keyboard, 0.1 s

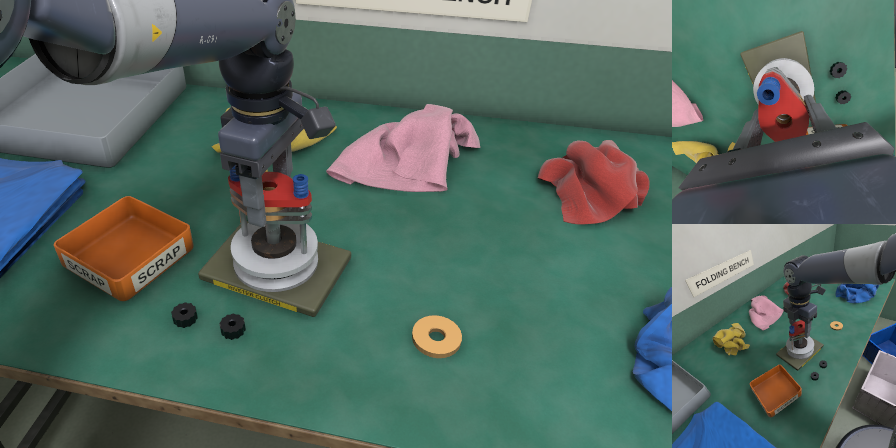R -82 441 574, 0 100 -1, -39 0 -92, 58. Camera 559, 0 64 77, 100 0 0

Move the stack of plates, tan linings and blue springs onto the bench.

> d1 r12 w1 x10
